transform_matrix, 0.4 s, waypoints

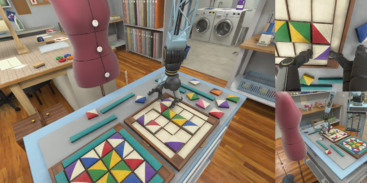R 504 -394 46, 2 -1 -100, 83 -56 2, 52, tips 0 -40 176, 30 116 165, 0 36 178, -30 111 167. Base. Camera 499 240 563, 22 -78 -58, -97 -24 -5
matrix: 0.563 0.826 0.021 0.504 0.826 -0.563 -0.009 -0.394 0.004 0.022 -1.000 0.046; gripper: 0.052; thumb: 0.000 -0.040 0.176; index: 0.030 0.116 0.165; middle: 0.000 0.036 0.178; ring: -0.030 0.111 0.167
base: 0.000 0.000 0.000

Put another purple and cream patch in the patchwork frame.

matrix: 0.563 0.826 0.021 0.503 0.826 -0.563 -0.009 -0.394 0.005 0.022 -1.000 0.044; gripper: 0.051; index: 0.030 0.117 0.164
